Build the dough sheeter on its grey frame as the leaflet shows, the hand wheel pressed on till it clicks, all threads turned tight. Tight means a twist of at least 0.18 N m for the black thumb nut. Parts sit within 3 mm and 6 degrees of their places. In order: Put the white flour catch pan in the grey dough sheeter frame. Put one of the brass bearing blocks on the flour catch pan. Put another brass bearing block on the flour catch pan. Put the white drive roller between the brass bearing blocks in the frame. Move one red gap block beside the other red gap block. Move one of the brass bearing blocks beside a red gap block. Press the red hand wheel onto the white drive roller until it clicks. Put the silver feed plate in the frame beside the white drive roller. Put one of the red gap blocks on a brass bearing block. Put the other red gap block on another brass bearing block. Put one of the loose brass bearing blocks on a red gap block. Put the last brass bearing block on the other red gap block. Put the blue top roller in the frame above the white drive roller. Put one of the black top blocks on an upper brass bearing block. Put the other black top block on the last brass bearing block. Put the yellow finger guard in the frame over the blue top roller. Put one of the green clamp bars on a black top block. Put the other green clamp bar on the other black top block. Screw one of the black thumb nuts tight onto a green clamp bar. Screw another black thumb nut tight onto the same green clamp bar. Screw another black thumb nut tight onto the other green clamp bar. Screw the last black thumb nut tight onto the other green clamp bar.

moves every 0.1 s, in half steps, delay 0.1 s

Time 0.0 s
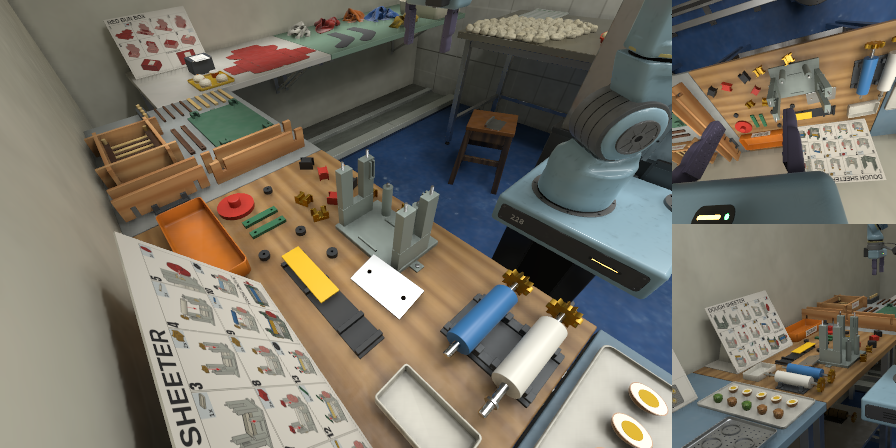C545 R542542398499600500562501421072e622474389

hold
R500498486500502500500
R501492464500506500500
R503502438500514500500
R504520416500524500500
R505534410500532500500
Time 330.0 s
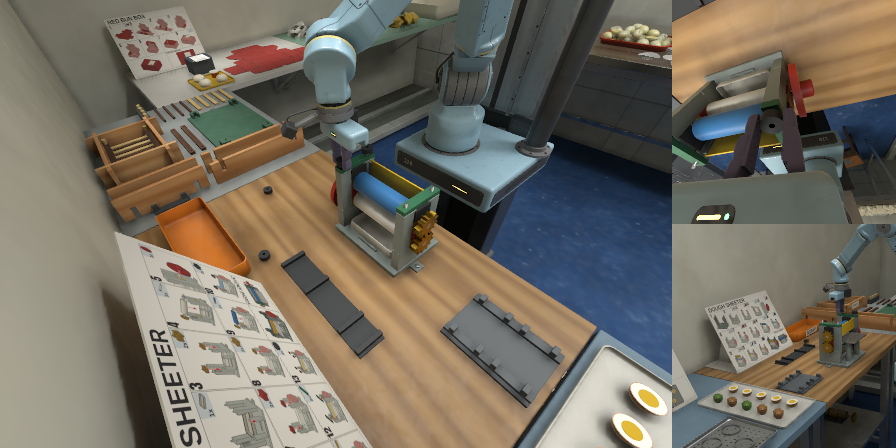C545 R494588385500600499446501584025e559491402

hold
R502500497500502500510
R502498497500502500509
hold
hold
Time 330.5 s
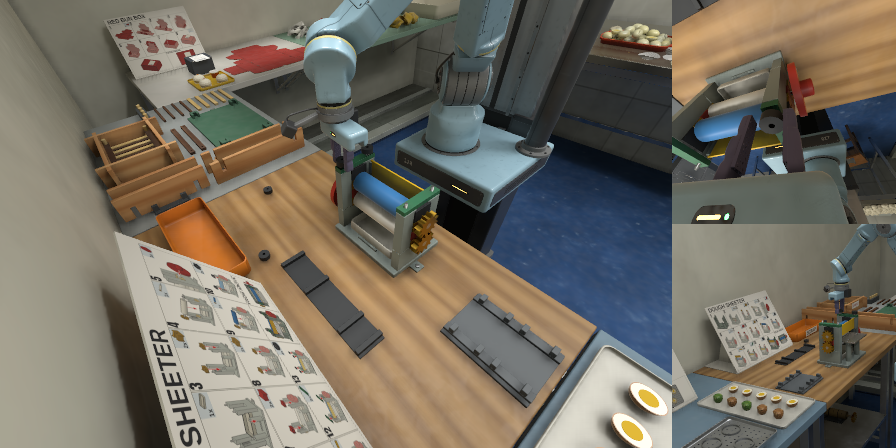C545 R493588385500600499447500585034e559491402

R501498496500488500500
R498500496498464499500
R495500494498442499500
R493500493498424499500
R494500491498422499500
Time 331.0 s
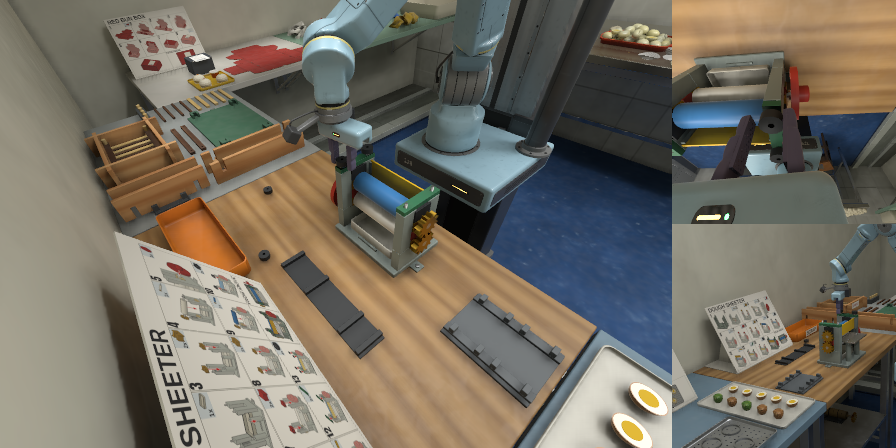C545 R493588384500600500422501563034e557490404

R498500492499430502500
R500498493499452502466
R502498497500476500500
R501500498
hold
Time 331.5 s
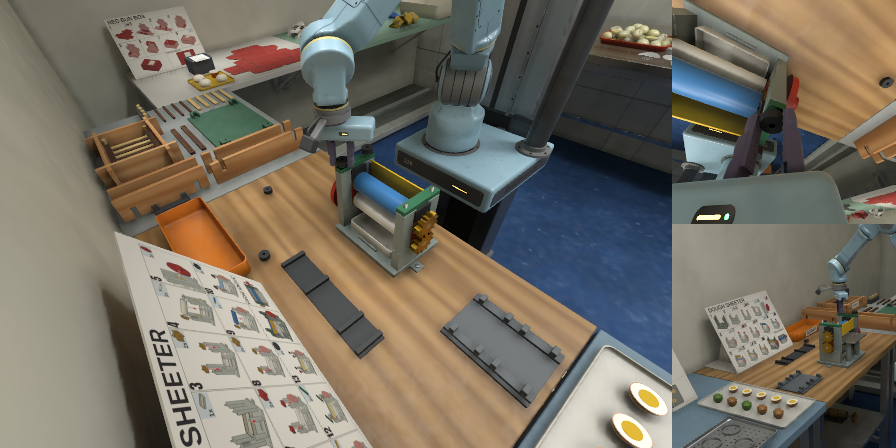C545 R492588383500600499402500522024e554489408

hold
hold
R500500500500510500500
R501500503500526500500
R502500504500540500500
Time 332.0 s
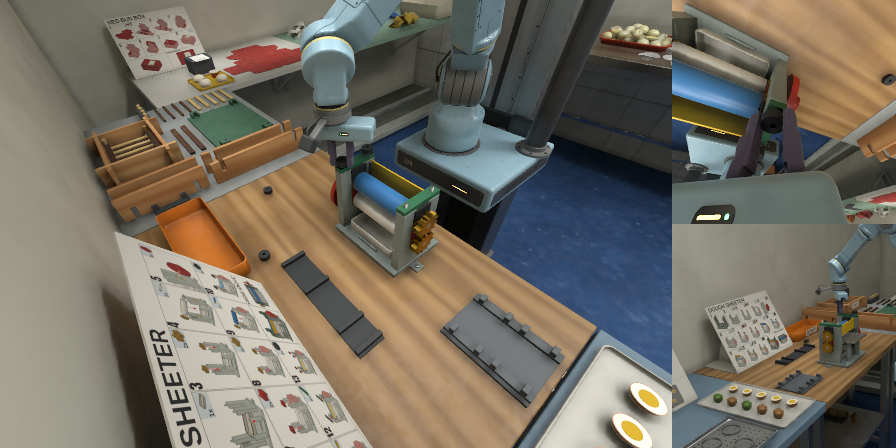C545 R492588383500600499404500527023e554489408

R504500505500548500500
R504500505500548500500
R505500503501546498500
R505500503501536498500
R503500502500518500500
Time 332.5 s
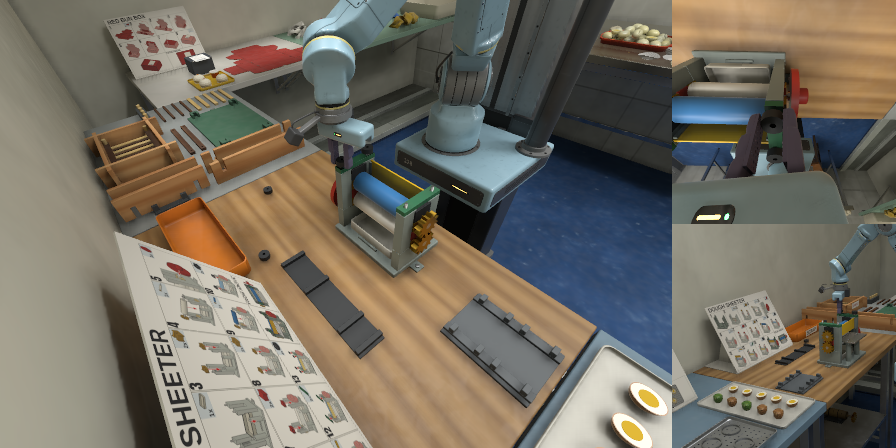C545 R493588384500600499424500565023e557490405

hold
R503500499
hold
R503500499500508500500
R504500501500526500500
R506500502501540498500
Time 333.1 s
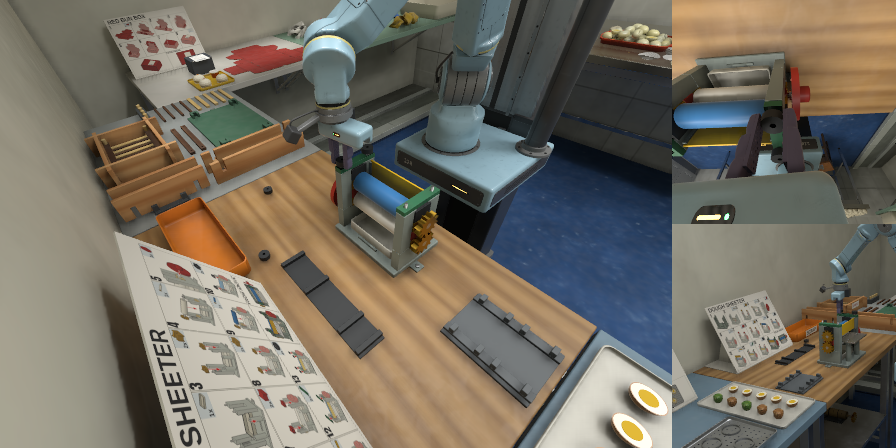C545 R493588384500600499428500570023e558490404

R506500502501546498500
R506500502500548500500
R507500500500546500500
R507500500500536500500
R506500499500518500500
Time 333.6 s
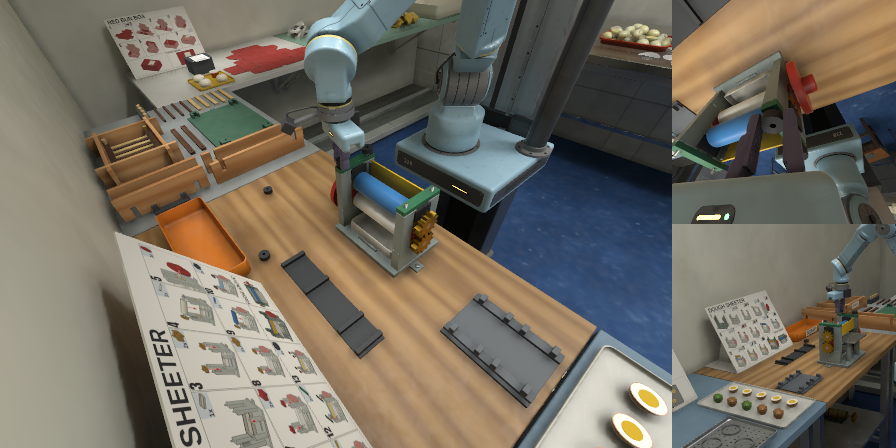C545 R494588385500600499463501593023e561492400

hold
hold
R504500498500498500511
hold
hold
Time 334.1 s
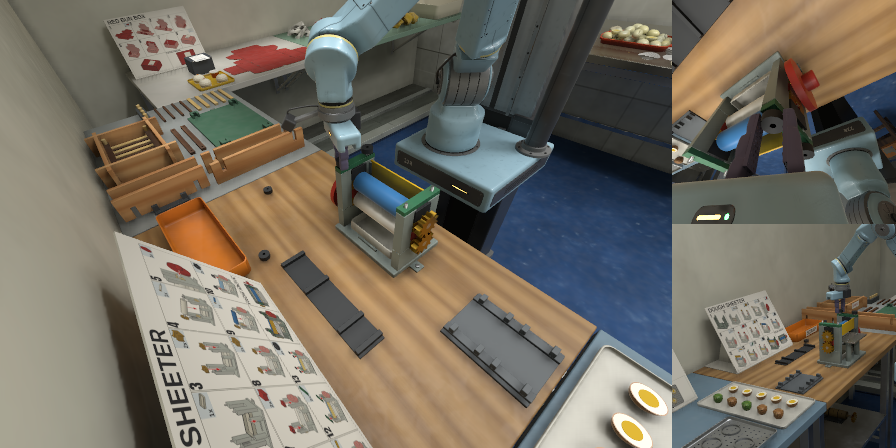C545 R494588385499600499471501596023e562492399

hold
R501500498501488498500
R498500499498464499500
R494500498498440499500
R492500494500422500500
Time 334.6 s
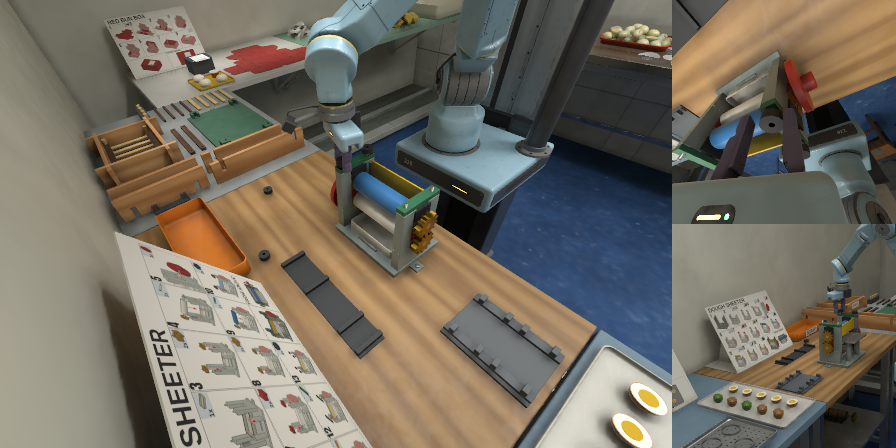C545 R494588385500600499460501592034e561491400

R491500492500420500500
R496500492497430501500
R498500492498452499466
R501500496500476500500
R501500496500494500500
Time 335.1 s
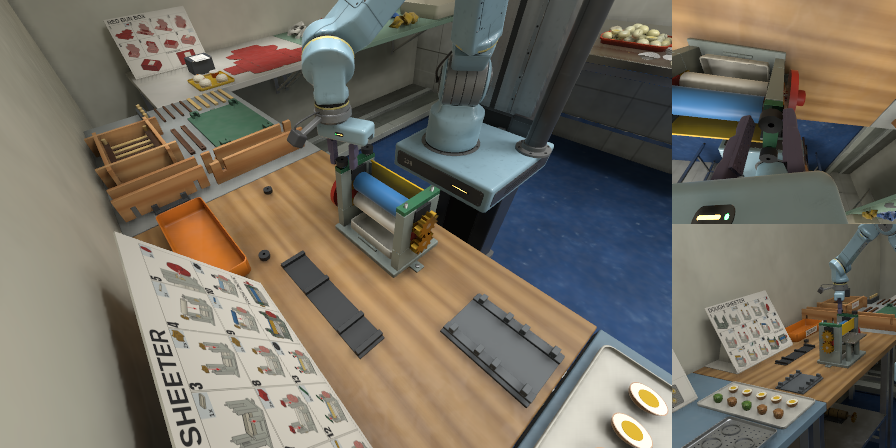C545 R492588384500600499413501549032e556489405

hold
hold
hold
R501500498498508499500
R503500499500526500500
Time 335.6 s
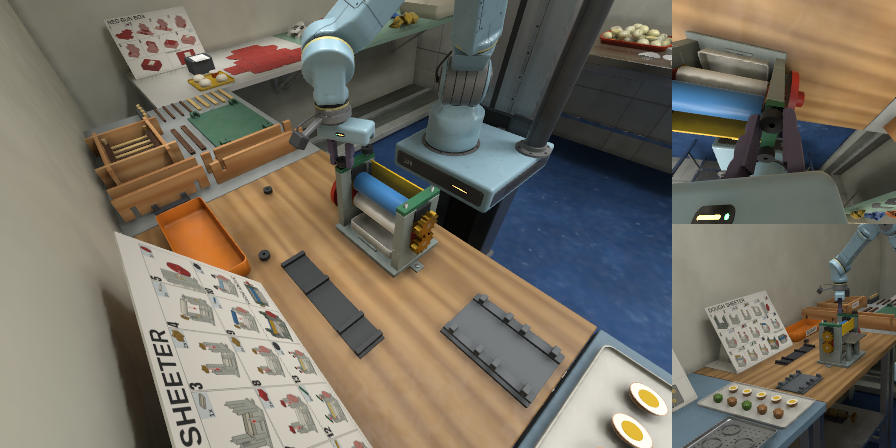C545 R493588384500600500412500547025e555489406

R504500501500542500500
R506500502500548500500
R506500502500550500500
R506500502500546500500
R506498499500538500500
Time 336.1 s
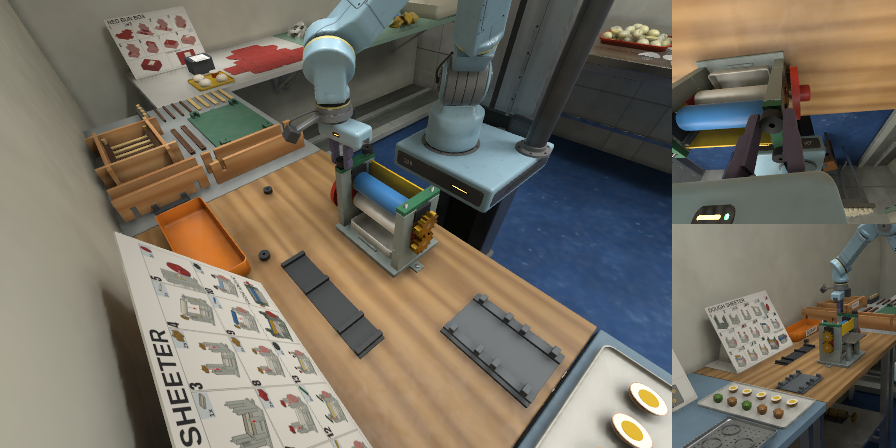C545 R493588384500600499433500574025e558490403

R504498498500520500500
hold
hold
R502498497500500500510
hold
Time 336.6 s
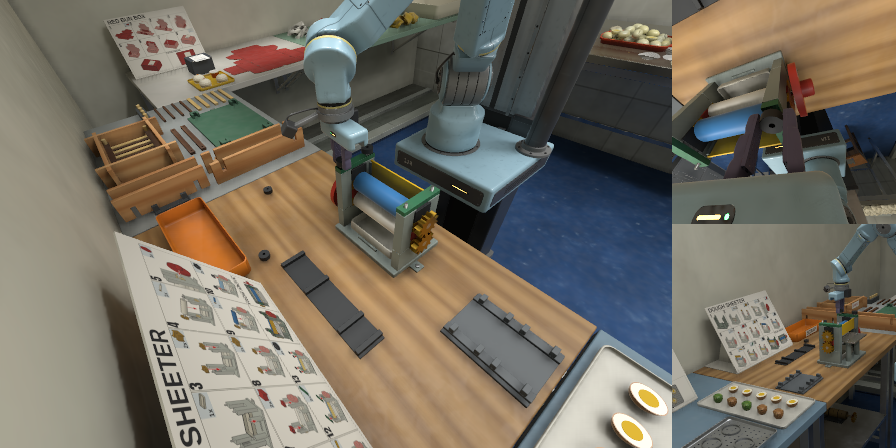C545 R494588385500600499447501585025e560491401

hold
hold
R501498496498490499500
R498498496498466499500
R493500495500442500500
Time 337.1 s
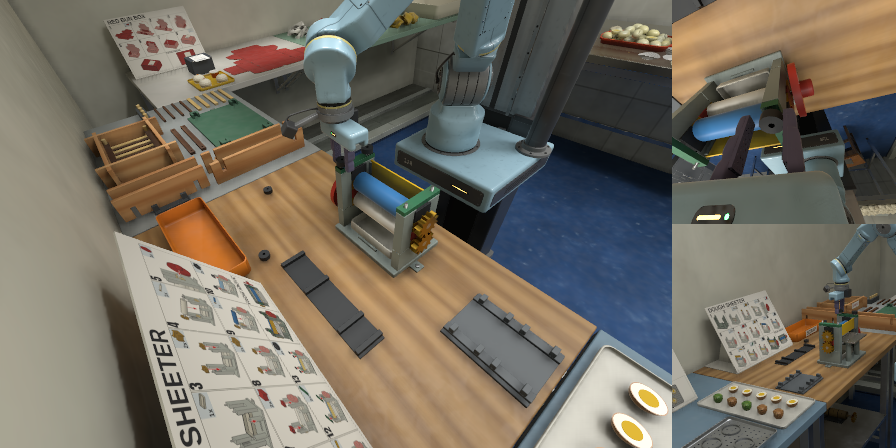C545 R494588385500600499444501583035e559491402

R493500493500424500500
R496500492498420499500
R498498492498430499500
R500498493500452500465
R501500496500478500500
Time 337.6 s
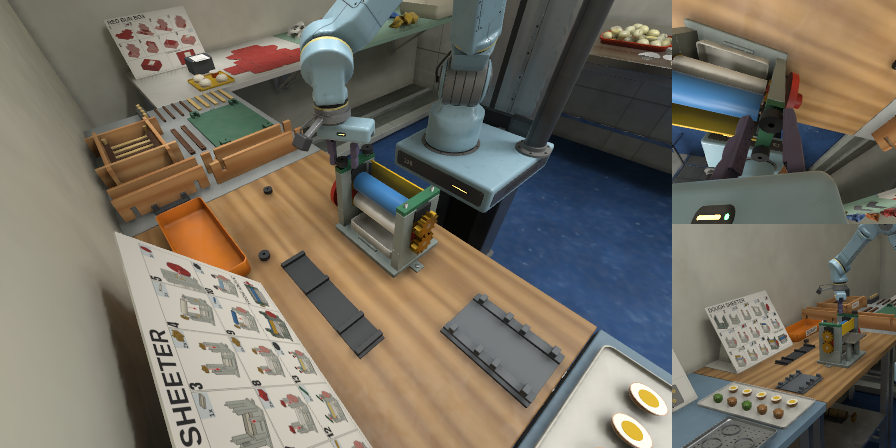C545 R492588383501600500405501532035e554489407

hold
hold
hold
hold
R500500500500508500500
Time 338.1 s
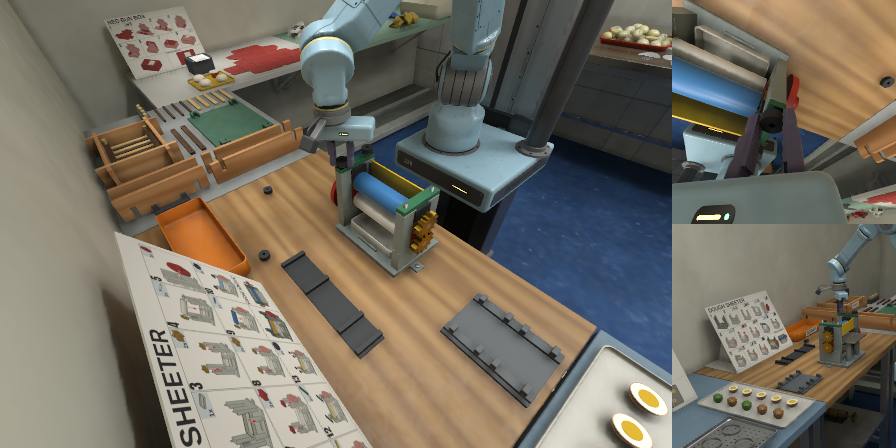C545 R492588383501600500403501522024e554489407

R502500501500526500500
R503500502500540500500
R505500503500548500500
R505500503500548500500
R505500503500546500500
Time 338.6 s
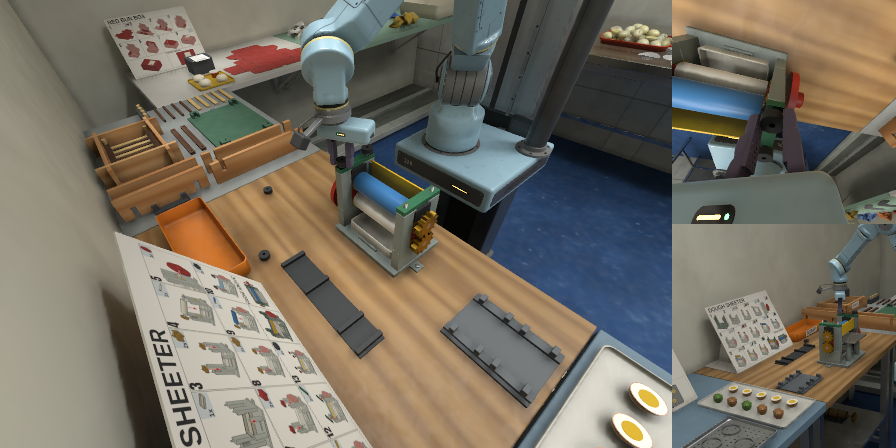C545 R493588383501600499412501547024e556489406

R504500501500536500500
R503500499500518500500
hold
hold
R504500501500520500500
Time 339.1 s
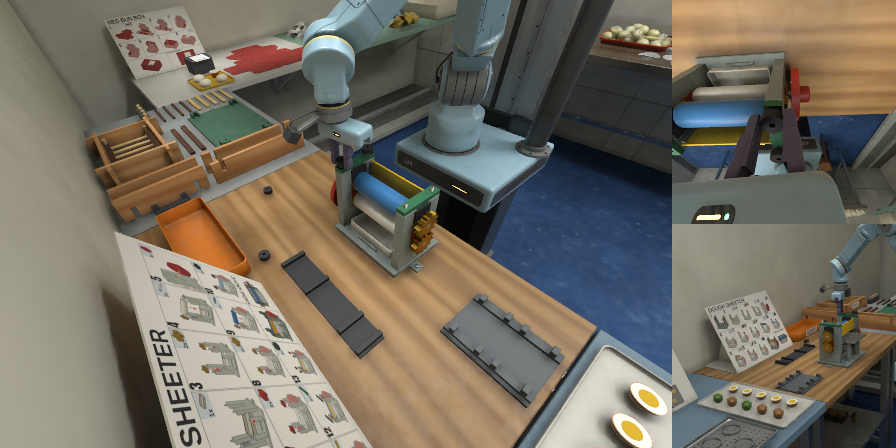C545 R493588384500600499427501568024e557490404

R504500501500538500500
R506500502501546498500
R507500500501548498500
R507500500500548500500
R507500500500542500500
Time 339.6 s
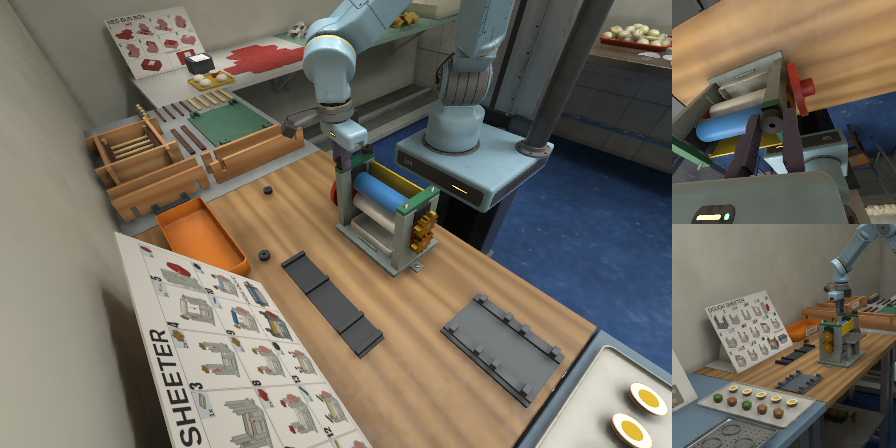C545 R494588385500600499452501588024e560491401

R506500499500524500500
hold
R504500498500502500500
hold
hold
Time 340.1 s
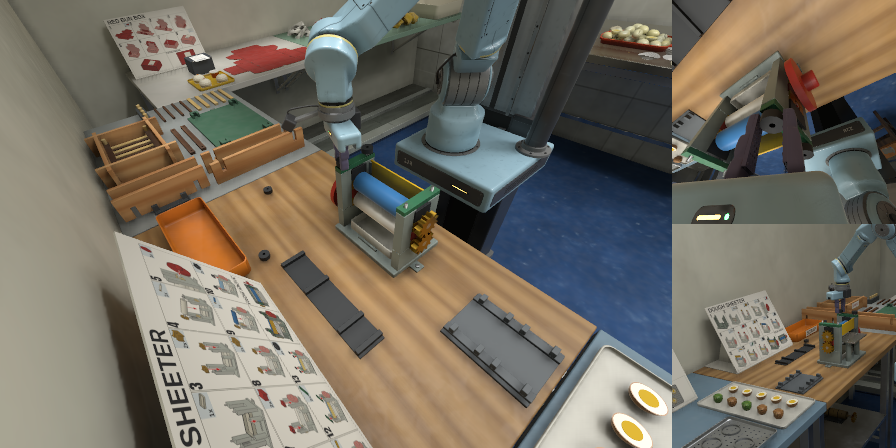C545 R494588385500600499471501596024e562492399

R502500497501500498510
hold
R502500497500498500500
hold
R502500497500496500500
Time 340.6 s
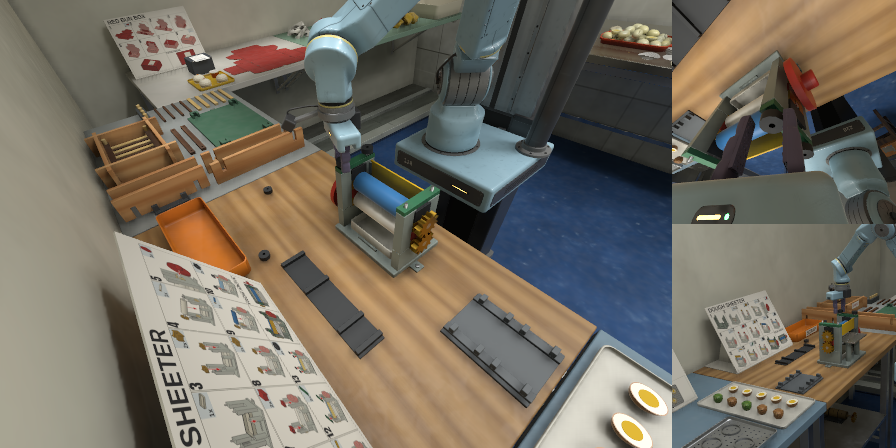C545 R494588385500600499471500596034e562492398

R499500497500474500500
R497500498498450499500
R492500494498428499500
R491500492498418499500
R494500491497424501500
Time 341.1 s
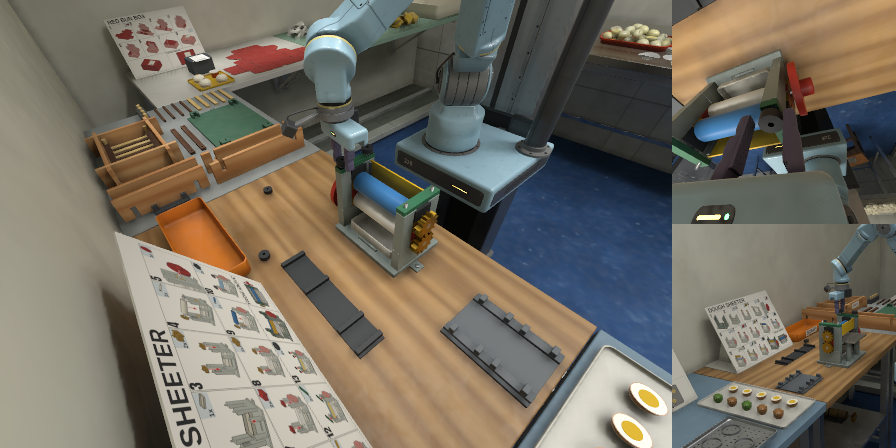C545 R493588385500600500441500581034e559491402

R498500492497440501466
R499498494500466500500
R501498496500488500500
hold
hold
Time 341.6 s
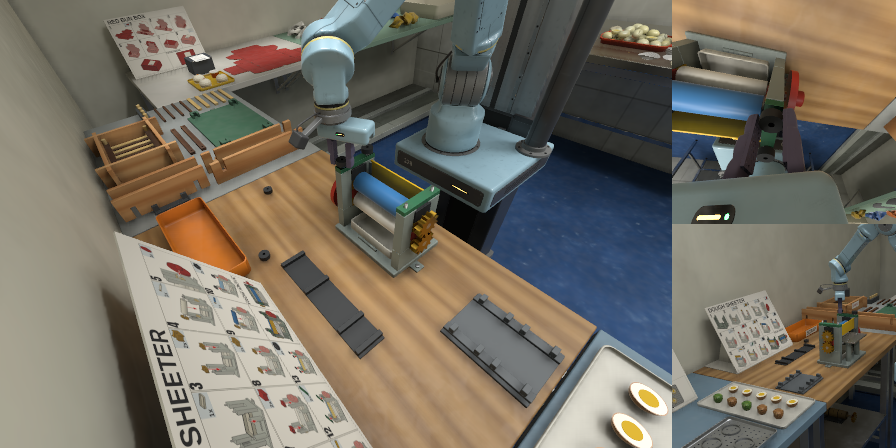C545 R493588384500600500412500547025e556489405

hold
R499500497500504500500
R501500498500518500500
R503500499500536500500
R504500501500546500500e509502494
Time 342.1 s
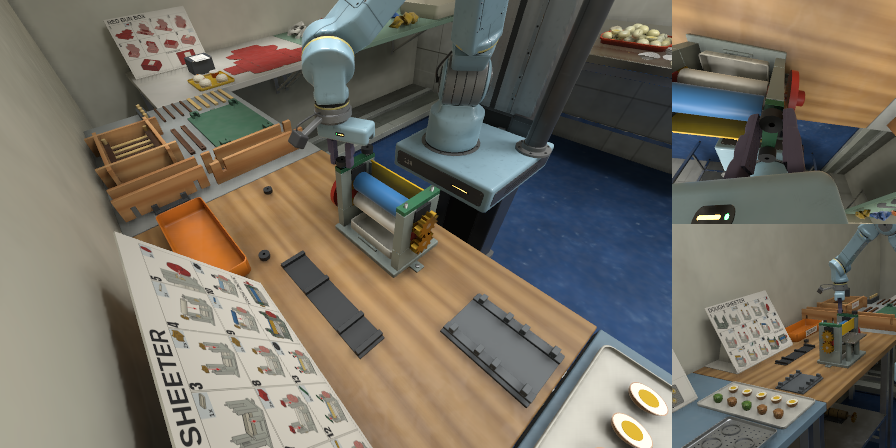C545 R493588384500600500414501552025e556489405

R504500501500550500500
R504500501500548500500
R506500499500542500500
R504498498500528500500
hold
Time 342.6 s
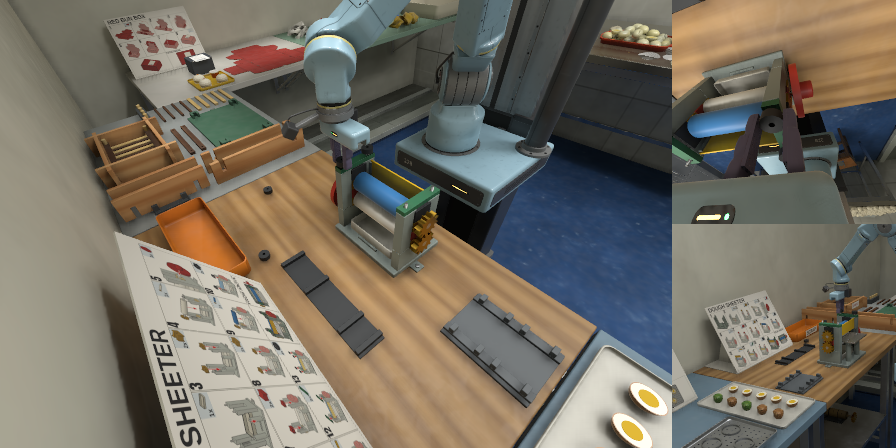C545 R494588385500600499443501582025e559490403

hold
R501498496500500500510
hold
hold
hold
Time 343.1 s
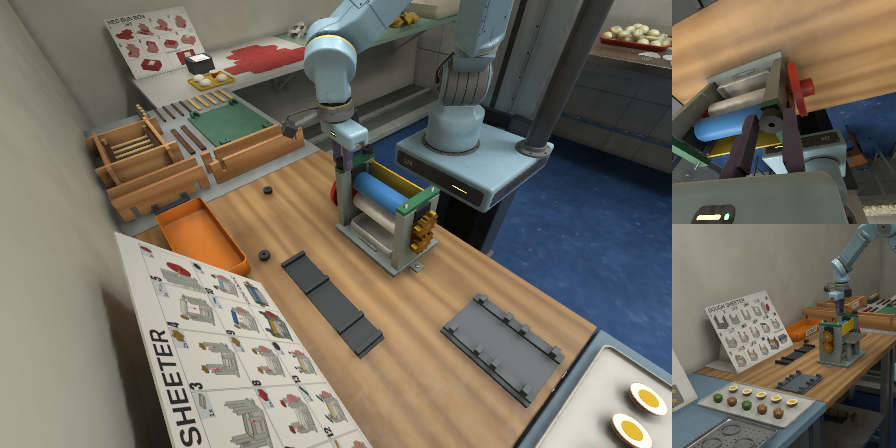C545 R494588385500600499447501585033e559491402

R501498496500496500500
R498498496500476500500
R493500495498450499500
R493500493498430499500
R494500491497418501500
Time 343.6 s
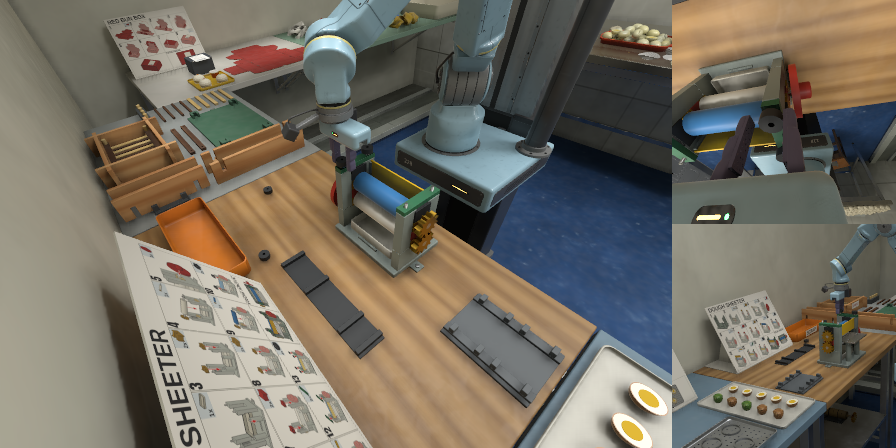C545 R493588384500600500427501568035e556490405

R496498492497426501500
R500498493500442500465
R501500496500466500500
hold
hold
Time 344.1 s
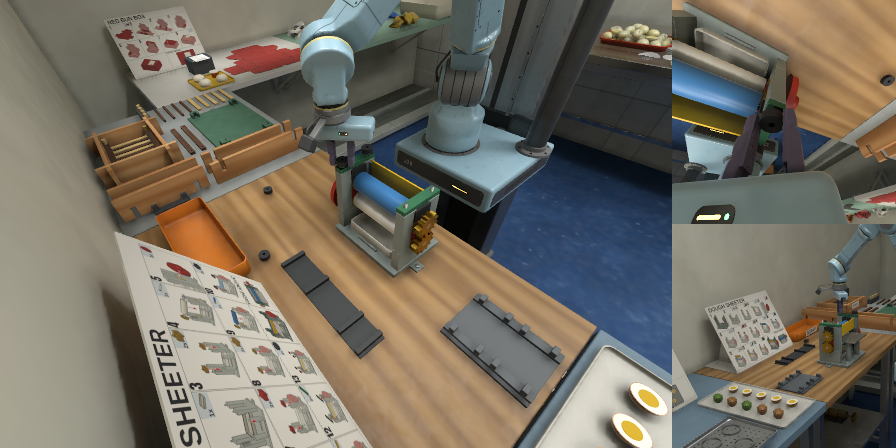C545 R492588383500600499403500523025e554489408

hold
hold
R501502498500504500500
R502500501500518500500
R503500502501536498500
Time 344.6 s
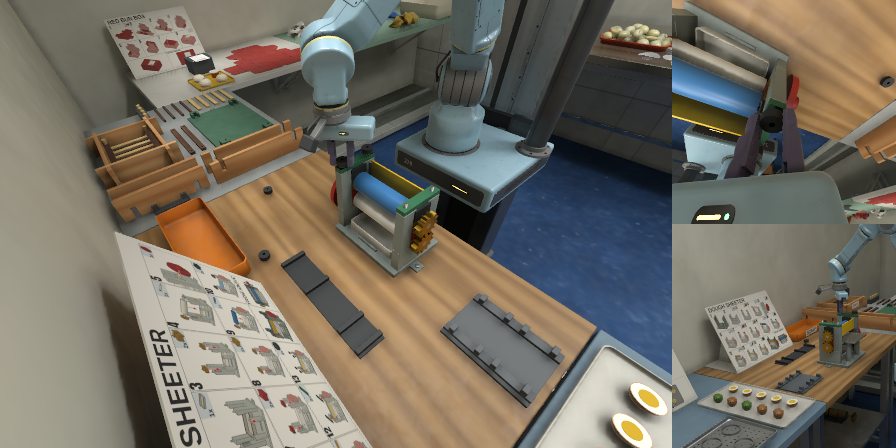C545 R492588383500600499403501523024e554489408

R503500502501546498500
R505500503500548500500
R505500503500548500500
R505500503501542498500
R504500501501526498500
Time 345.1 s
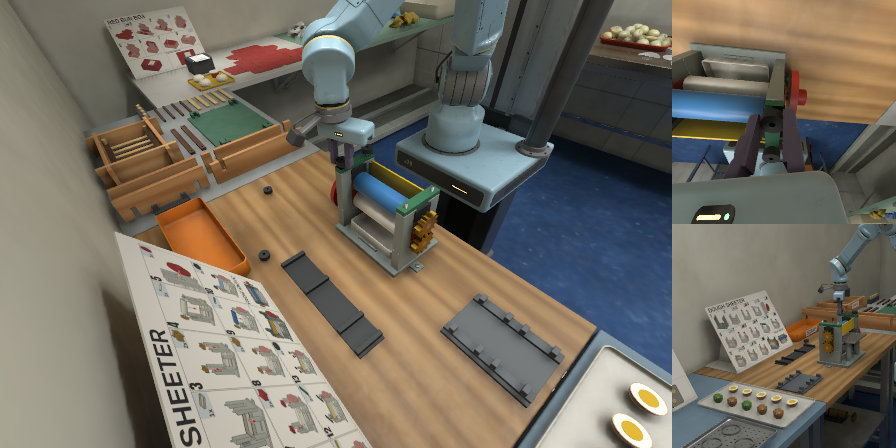C545 R493588384500600499419501559024e556489405

hold
hold
R503500499500518500500
R504500501500538500500
R506500502500546500500
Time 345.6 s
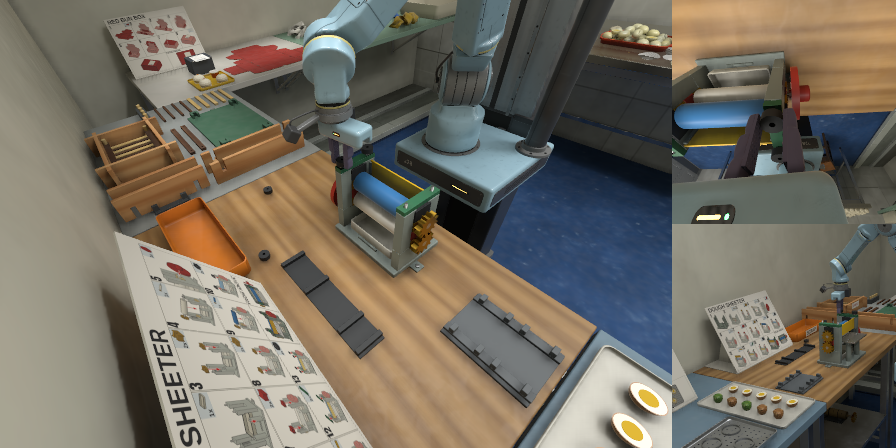C545 R493588384500600499431501572024e558490404

R507500500500548500500
R507500500501546498500
R507500500501542498500
R506500499500526500500
R504500498500510500500
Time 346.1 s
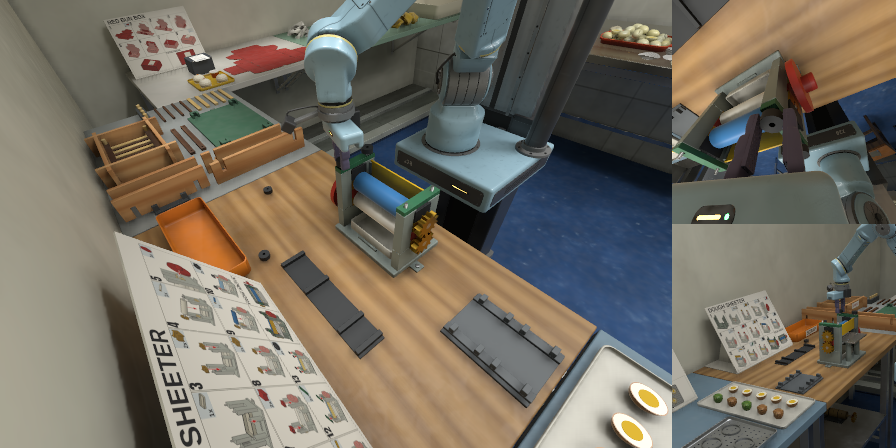C545 R494588385500600500466500594024e561492400

hold
hold
R501500498498500499510
hold
hold
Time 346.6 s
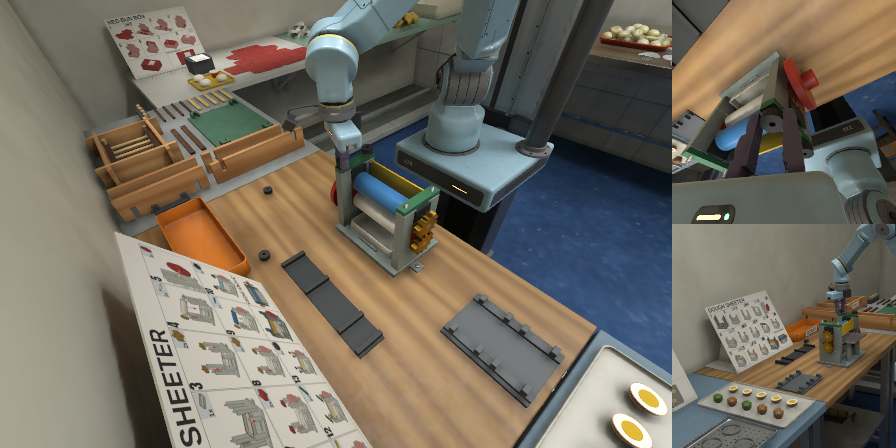C545 R494588385500600500471500596025e562492399

hold
R499500497500486500500
R497500498500462500500
R492500497498438499500
R490500493497420501500
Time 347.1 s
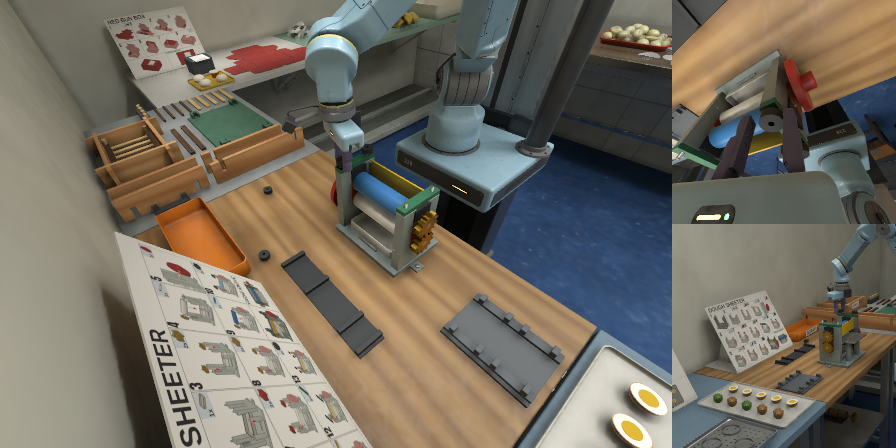C545 R494588385500600500459500591034e561491400

R491500492497418501500
R496500492500430500500
R497500493500452500466
hold
hold
